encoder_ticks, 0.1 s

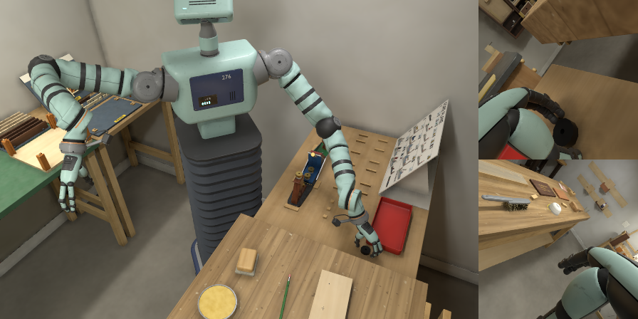R joints 30 114 -28 118 -121 73 -136, 398 -466 420, 0 0 -100, 87 -50 0, 81, tips 13 -10 103, 18 89 104, 3 90 105. L joints 34 35 -41 54 31 -55 77, 555 370 16, 0 0 -100, -87 -49 0, 45, tips 13 -10 104, 20 -68 105, 5 -69 105. Torso joints 432. Base. Camera 1181 -239 1081, -75 20 -63, 30 95 -5
2390,3343,1731,3389,666,2878,497,81,13,-10,103,18,89,104,3,90,105,2431,2444,1587,2665,2406,1426,2928,45,13,-10,104,20,-68,105,5,-69,105,432,0,0,2048

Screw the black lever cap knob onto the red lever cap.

2390,3344,1730,3389,666,2877,497,81,13,-10,103,18,89,104,3,90,105,2432,2440,1585,2655,2401,1434,2927,45,13,-10,105,20,-68,105,5,-69,105,432,0,0,2048
